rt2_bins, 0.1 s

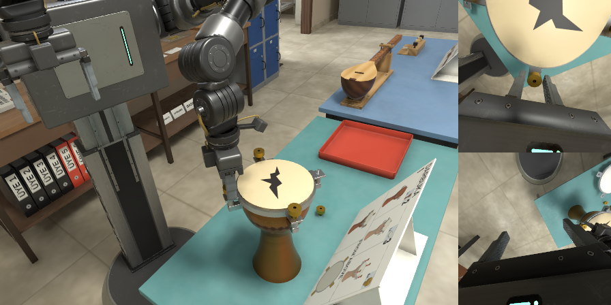R 360 -143 545, 0 0 -100, 0 100 0, 110. L 526 87 309, 0 0 -100, 91 -40 0, 35. Base. Camera 989 -207 780, -69 45 -57, 60 79 -10

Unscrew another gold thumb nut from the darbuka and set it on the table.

0 128 128 128 128 128 128 0 128 128 128 128 129 84 173 128 128 128
